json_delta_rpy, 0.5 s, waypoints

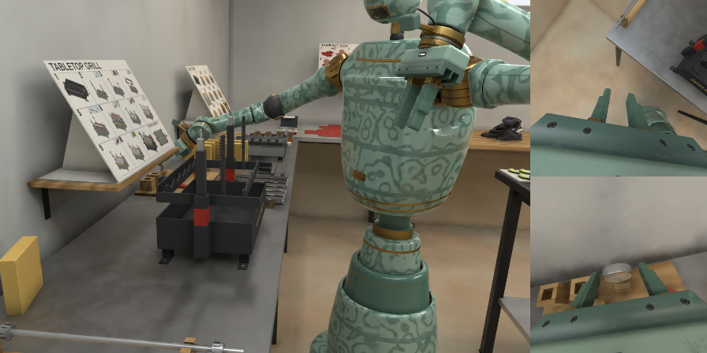R 577 -685 85, 67 -39 -63, -51 -86 0, 68. L 397 431 389, 39 2 -92, -10 -99 -7, 28. Base. Camera 916 980 484, -41 -87 -27, -91 42 3

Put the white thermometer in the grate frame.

{"right": {"position": {"x": 9.0, "y": -4.3, "z": -7.1}, "rotation": {"roll": -0.2, "pitch": -0.1, "yaw": -0.1}, "grip": 0.26}, "left": {"position": {"x": 0.0, "y": 0.1, "z": 0.0}}, "base": {"forward": 0.0, "left": -0.1, "turn_left": 0.0}}
